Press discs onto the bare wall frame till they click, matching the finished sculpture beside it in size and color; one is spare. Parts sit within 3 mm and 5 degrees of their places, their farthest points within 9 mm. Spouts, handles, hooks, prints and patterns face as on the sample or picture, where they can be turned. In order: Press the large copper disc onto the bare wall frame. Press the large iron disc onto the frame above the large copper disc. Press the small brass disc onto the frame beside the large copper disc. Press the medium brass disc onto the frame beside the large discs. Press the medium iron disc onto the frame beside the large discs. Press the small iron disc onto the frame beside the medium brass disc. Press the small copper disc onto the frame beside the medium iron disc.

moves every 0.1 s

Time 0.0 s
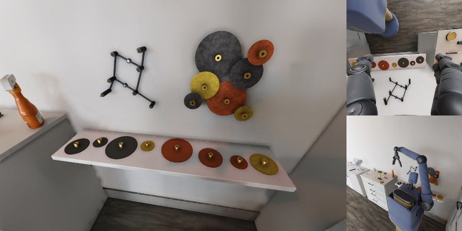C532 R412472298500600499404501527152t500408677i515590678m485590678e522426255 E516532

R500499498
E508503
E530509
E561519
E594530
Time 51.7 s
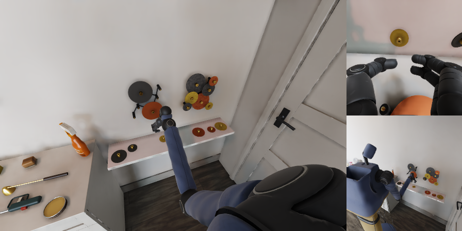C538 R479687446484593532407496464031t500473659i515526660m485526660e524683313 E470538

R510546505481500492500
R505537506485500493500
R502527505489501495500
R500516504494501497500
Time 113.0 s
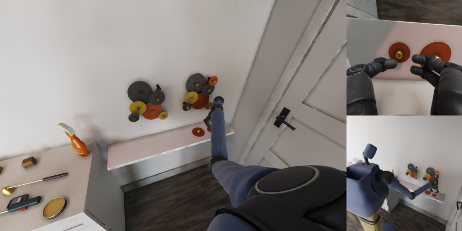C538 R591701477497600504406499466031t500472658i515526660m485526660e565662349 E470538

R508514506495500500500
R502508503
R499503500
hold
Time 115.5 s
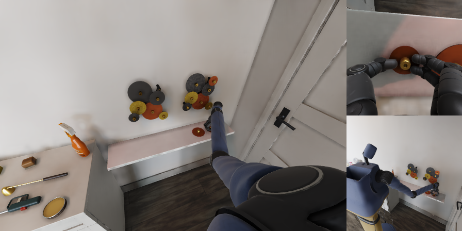C538 R594717480497600499406497466031t500473658i515526660m485526660e566659353 E470538

hold
Rt500504501i500496500m500496500
Ri500495500m500495500
Rt500504501i500495500m500495500
Rt500503500i500495500m500495500
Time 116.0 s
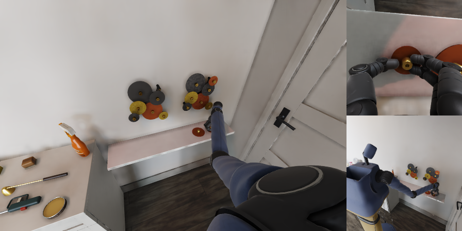C538 R594717480497600499406497466023t500477658i515523660m485522660e566659353 E470538

Ri500499500m500495500
Rt500503500m500495500
Ri500501500m500499500
Rt500503501
Rt500503501
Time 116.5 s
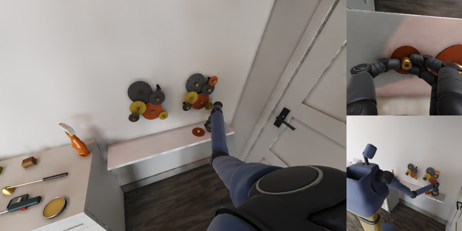C538 R594717480497600499406497466018t500480658i515522660m485519661e566659353 E470538

Rt500504500
Rt500504500m500500499
hold
Rt500499500
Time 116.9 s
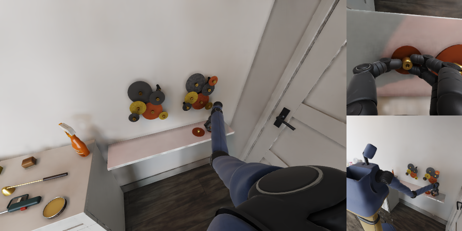C538 R594717480497600499406497466015t500484658i515523660m485520660e566659353 E470538

Rt500501498i500496498m500495498
Rt500505497i500493497m500492497
Rt500509495i500491496m500490496
R500497498m500493497
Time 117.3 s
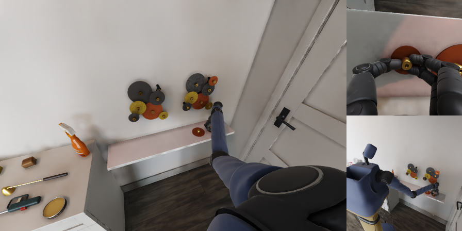C538 R594717480497600499406497466012t500484657i515520659m485517660e566659353 E470538

R500491497501500500500m500493497
R498483496503500499500
R492471492508500497500i500492497
R484460488513501496500
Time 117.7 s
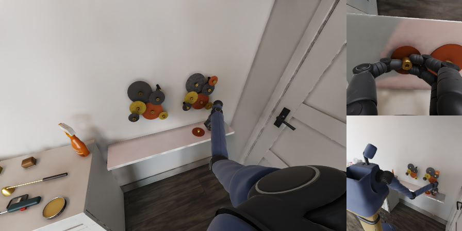C538 R592708478500600507406502466012t500484657i515521660m485517660e565663348 E470538

R475453484517502495500
R466451483519502495500
R459452482520502495500
R457454482520503496500e504521463
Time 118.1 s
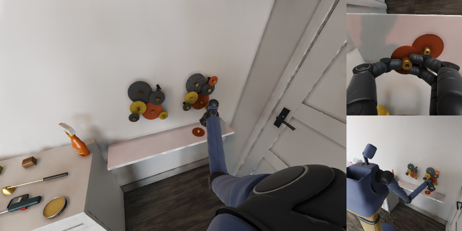C538 R577688472508594534406518472012t500484657i515520660m485517660e562676331 E470538

R456456482520504497500
R456456483520504499500
R456456483519503500500
R456455483518503501500
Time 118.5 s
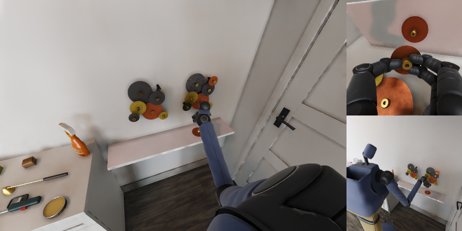C538 R558670465512580558405526483012t500484657i515520660m485517660e570681318 E470538

R455455483518502503500
R456455484518501505500
R455455484518500506500
R455455484518499507500e514496498
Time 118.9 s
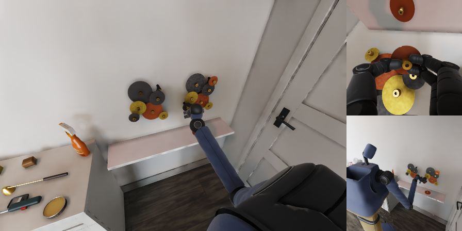C538 R539652459508564577403523491012t500484657i515520660m485517660e586679315 E470538

R455455484517497508500e499501497
R454454483516496509500e484508493
R454455483516494509500e464519483
R454455483516493510500e444528471
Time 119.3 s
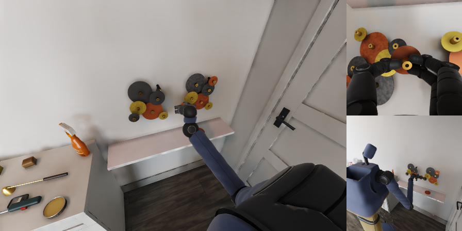C538 R520634452495545589401512488012t500484657i515520660m485517660e588678315 E470538

R453456483516492510500e435530463
R453456483517490510500e443524463
R454457484517489509500
R455458485517488509500
